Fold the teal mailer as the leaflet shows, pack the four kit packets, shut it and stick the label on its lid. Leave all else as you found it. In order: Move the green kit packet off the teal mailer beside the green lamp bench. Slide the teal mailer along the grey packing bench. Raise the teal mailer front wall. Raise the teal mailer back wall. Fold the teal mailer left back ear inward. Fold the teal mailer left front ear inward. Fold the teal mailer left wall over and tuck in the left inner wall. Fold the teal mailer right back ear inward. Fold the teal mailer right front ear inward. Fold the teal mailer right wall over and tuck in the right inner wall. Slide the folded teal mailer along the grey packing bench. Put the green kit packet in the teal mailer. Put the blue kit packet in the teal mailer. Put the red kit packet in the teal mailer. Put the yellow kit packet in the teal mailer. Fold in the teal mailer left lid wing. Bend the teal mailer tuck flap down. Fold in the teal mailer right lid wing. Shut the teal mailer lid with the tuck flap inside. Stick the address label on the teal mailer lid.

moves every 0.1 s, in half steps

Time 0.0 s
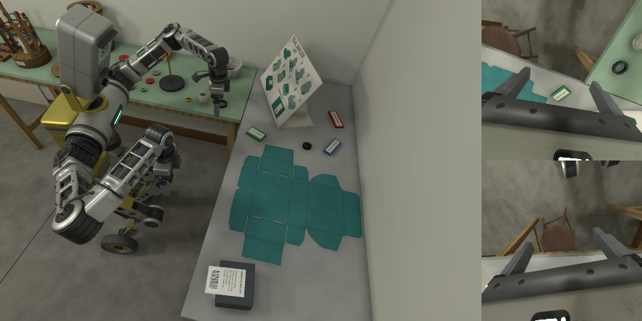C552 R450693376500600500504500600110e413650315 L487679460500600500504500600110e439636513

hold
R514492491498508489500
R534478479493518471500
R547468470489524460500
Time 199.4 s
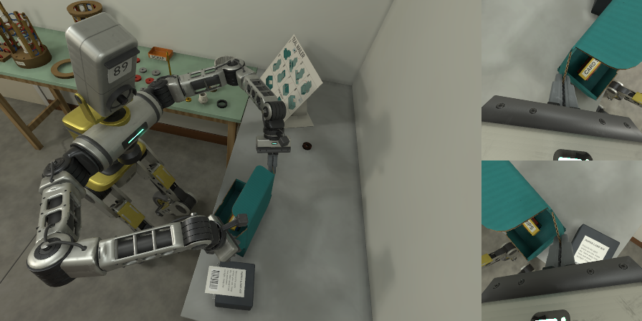C552 R508684319545586522552494415002e414644292 L538684381510586450401506490002e503646472

R491504520501558490500 L480506498492440495500
R496504519502560489500 L484506494492438495500
R498506520502560489500 L486506490490438495500
R505506518503560486500 L488506489490440495500
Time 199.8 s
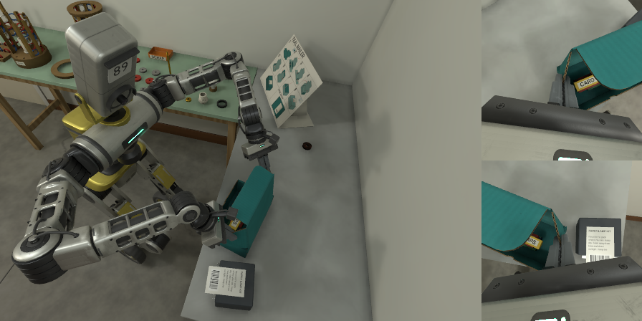C552 R507685324558582499509492401002e410639292 L534685380537581454416508446002e500641476

R507506519503558486500 L491506486488442496500e498472471
R508508516505554485500 L493508485485444495500
R508510516504552481500e534480528 L493510485483448492500
R506516517500548474500 L493516488479452485500
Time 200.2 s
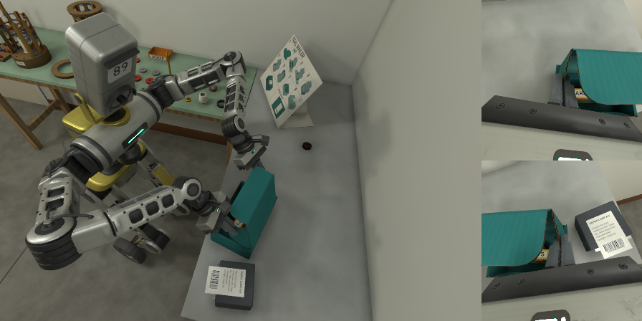C552 R508687328563574476468496405002e416634297 L532687377558573464445503417002e501637469

R503520517499540468500 L492520491477458479500
R500522512495528465500 L492522495478472476500
R500524507491516468500 L496524498479484475500
R500526504489508467500 L498526501482492471500
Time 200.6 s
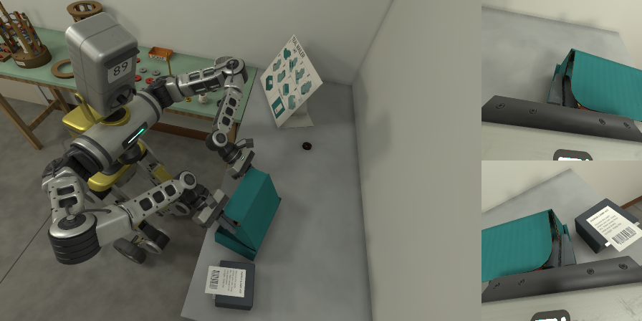C552 R508692330574554460451502413002e423636300 L531692376577553465461497408002e503640463

R499528503487504468500e525530506 L499528503483496470500e511530484
R501528502485500469500e526532507 L499528503486498471500e510530479
R500526500486500471500e526534507 L500526500487500473500e508524471
R501522502489500476500e528518518 L498524497489500479500e489462438
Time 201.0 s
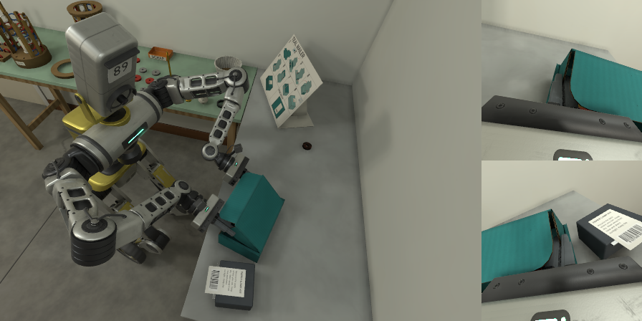C552 R508697330584531455451505413002e429643302 L530698376587530461460495408002e505647458

R502520503493500481500e538472549 L499522498491500482500e462406396
R503512501495500489500e535450559 L504512500495500489500e459418410
Re516468533 Le478462457
R503500501498500501500
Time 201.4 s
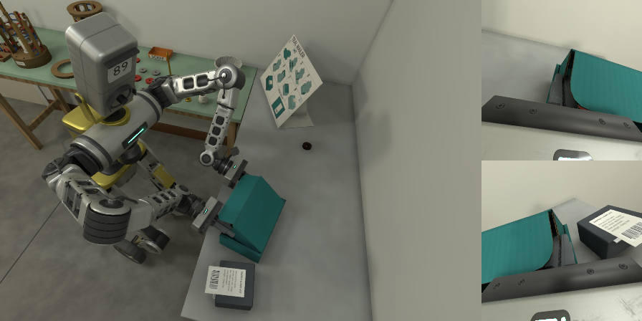C552 R508699331586523454451505413002e435637310 L531699376589522460460495409002e499632442

R502500499
hold
hold
L501500502500500500528
hold
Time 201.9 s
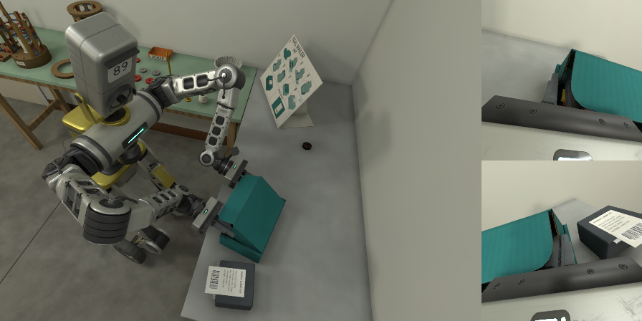C552 R508699331586523454452505413002e435637311 L531700376589522460460495409028e499632442

L500500500
hold
L494498506502500503500
L468488532505500511500e506498551
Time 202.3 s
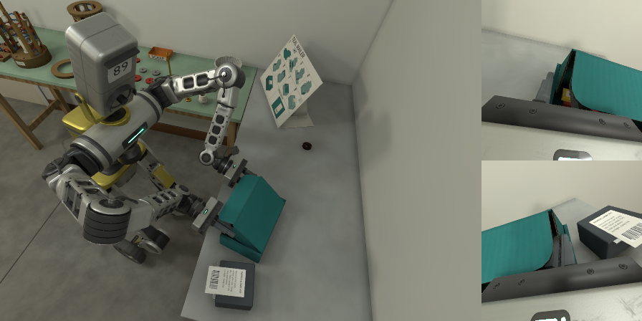C552 R508699331586523454452505413002e435637311 L529699378588524460460495408030e498632443

L455478559510498520500e510502602
L494474570520498535500e498500646
L543474556524500546500e485502652
L571466519523502547500e483502593
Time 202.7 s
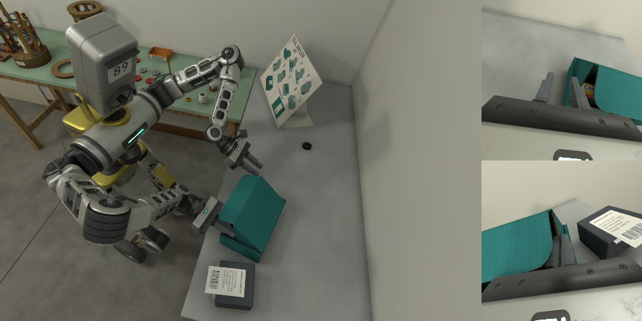C552 R508699331586523454452505413002e435637311 L532693391578553467462498407030e498632470

L579462479522504545500e491488515
L562468444522504545500e507490451
L537478424523504547500e516498409
L514496413524506546500
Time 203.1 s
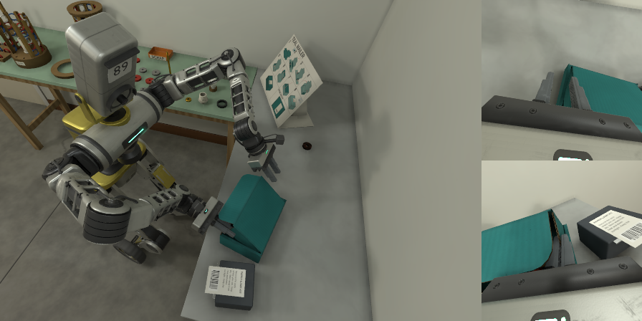C552 R508699331586523454452505413002e435637311 L544687377553581476460500408030e499631463

L493506407521506541500
L484512411517504539500
L481514422514502534500
L482514431514502529500
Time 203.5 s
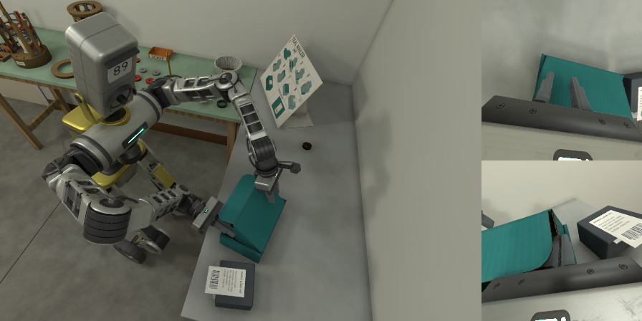C552 R508699331586523454452504413002e435637311 L540690359527595487457500410030e499636436

L477520453509502522500
L472532482505502511500
L481526500502500503500
L494512502
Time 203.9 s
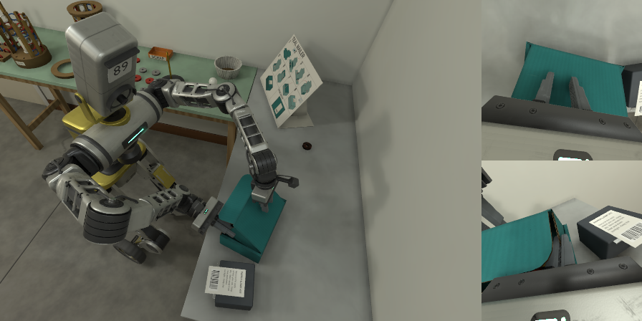C552 R508699331586523454452505413002e435637311 L535695354519598491456500410030e497641426

hold
hold
R500500500500500500528
hold
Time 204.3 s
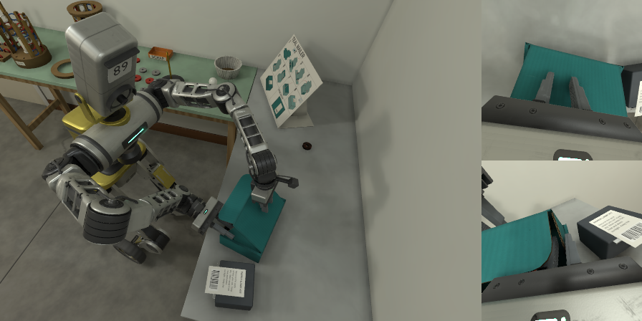C552 R508699331586523454452505413028e435637311 L535695354519598491456500410030e497641426

hold
hold
hold
R475494506502500503500
